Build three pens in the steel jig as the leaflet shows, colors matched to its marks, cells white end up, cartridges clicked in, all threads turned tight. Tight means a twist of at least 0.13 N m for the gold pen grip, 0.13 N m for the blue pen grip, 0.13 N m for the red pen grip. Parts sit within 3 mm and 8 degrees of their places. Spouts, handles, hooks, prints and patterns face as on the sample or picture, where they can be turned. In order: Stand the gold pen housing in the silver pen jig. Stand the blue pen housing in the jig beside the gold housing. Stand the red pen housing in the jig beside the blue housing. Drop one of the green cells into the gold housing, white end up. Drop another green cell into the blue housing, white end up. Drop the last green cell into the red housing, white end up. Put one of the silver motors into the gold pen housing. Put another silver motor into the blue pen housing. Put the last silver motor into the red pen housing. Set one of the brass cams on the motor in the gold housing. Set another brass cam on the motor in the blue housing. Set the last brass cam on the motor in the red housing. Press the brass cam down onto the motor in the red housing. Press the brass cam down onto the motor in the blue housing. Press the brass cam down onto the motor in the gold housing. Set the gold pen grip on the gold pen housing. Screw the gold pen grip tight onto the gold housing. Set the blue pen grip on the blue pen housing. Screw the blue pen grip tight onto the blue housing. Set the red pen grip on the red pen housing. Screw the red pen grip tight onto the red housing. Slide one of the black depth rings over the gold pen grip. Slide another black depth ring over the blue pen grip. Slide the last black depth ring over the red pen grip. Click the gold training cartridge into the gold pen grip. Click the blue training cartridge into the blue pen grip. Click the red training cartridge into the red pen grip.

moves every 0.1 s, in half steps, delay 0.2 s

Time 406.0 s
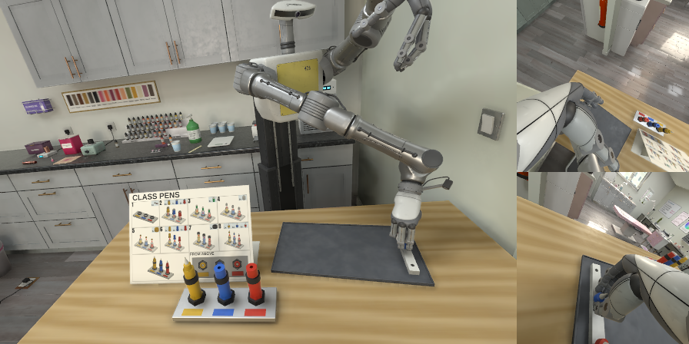C523 R594639406500600500439500421015t516533634i526563635m507563636r489543572e540543456 L563502402433573512447441562104t509510633i525388635m506387635r489387631e591488494

Rt500503499i499498499m500497499
Rt501511496i498494497m499493497r500501497
Rt502518493i497490495m499489495r500500497
Rt501517494i498490496m500491496r500500497
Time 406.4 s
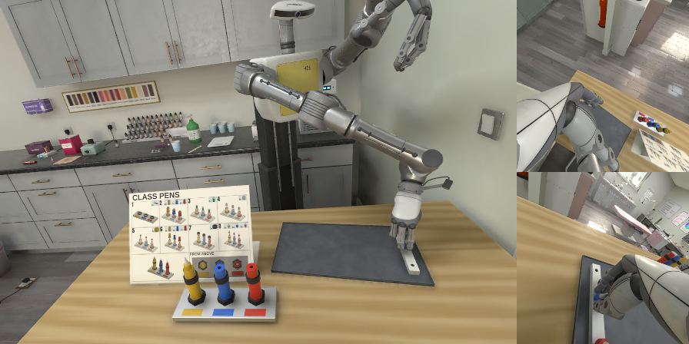C523 R594639406500600500439500421012t516535634i526562636m507563635r489543571e540543456 L563502402433573512447441562104t509510633i525388635m506387635r489387631e591488494

Rt501515495i498491497m500493497r500500497
R498486504t501514495r500500497
R498472504t501514496r500500497
R487458500t500514496r500501497
